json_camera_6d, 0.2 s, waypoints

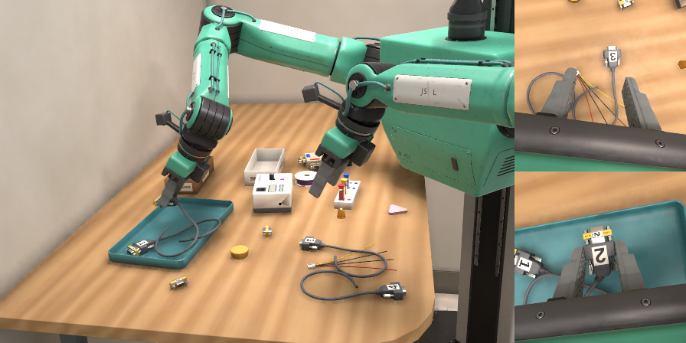R -188 54 1256, -45 76 47, 32 -35 88, 32. L 120 21 1051, -32 76 57, 57 -33 75, 50. Base. Camera 557, -7 -93 -36
{"right": {"position": [-0.188, 0.054, 1.256], "rotation": [-0.833, -0.548, 0.082, 0.319, -0.353, 0.880], "gripper": 0.032}, "left": {"position": [0.120, 0.021, 1.051], "rotation": [-0.757, -0.566, 0.326, 0.570, -0.330, 0.752], "gripper": 0.050}, "base": [0.000, 0.000, 0.000]}

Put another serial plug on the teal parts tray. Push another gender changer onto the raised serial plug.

{"right": {"position": [-0.186, 0.078, 1.266], "rotation": [-0.834, -0.546, 0.080, 0.315, -0.351, 0.882], "gripper": 0.022}, "left": {"position": [0.120, 0.021, 1.051], "rotation": [-0.752, -0.566, 0.339, 0.581, -0.325, 0.746], "gripper": 0.050}, "base": [0.000, 0.000, -0.001]}
